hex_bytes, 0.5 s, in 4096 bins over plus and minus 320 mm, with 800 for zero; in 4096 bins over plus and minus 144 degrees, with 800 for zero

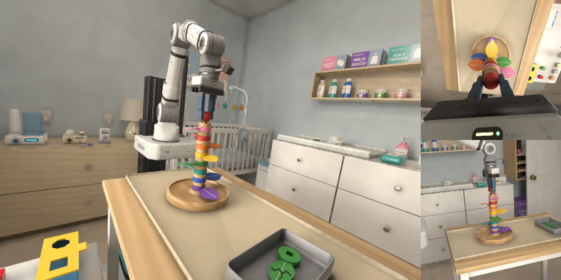R -15 23 654, 0 100 0, -71 0 -71, 34. Base. Camera 320, 2 16 99, 99 -10 0

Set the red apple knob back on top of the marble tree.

7FE8067FA800800800938800800800
